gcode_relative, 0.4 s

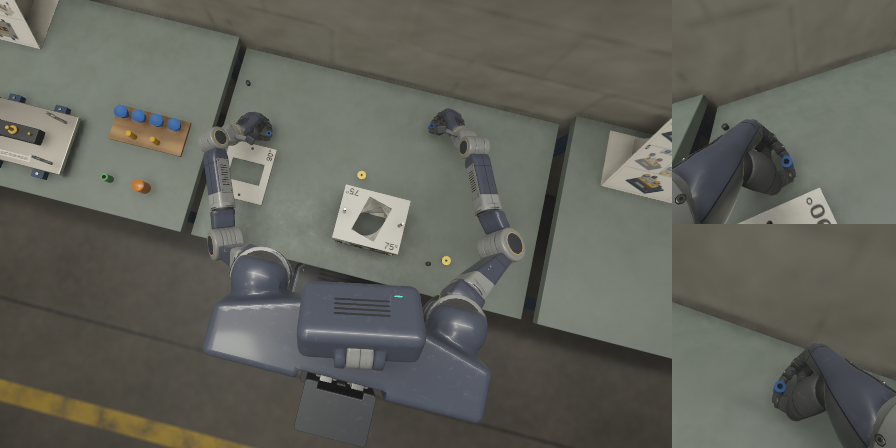R 687 -149 38, 1 42 -91, 100 -1 0, 5, tips 15 33 124, 16 59 125, 7 45 62, -10 43 56, -22 42 51. L 525 391 39, 0 -42 -91, -100 1 0, 4, tips 15 -35 124, 16 -61 125, 7 -45 63, -10 -43 55, -22 -42 51. Base. Camera 142 65 1278, 11 2 -99, 24 -97 0

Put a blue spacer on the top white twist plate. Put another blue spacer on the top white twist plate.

T1 G91 G1 X-28.5 Y9.3 Z59.7 A-0.1 B-0.1 C0.4 S0.0
T2 G91 G1 X-1.4 Y-45.4 Z55.6 A0.0 B0.0 C0.0 S0.0
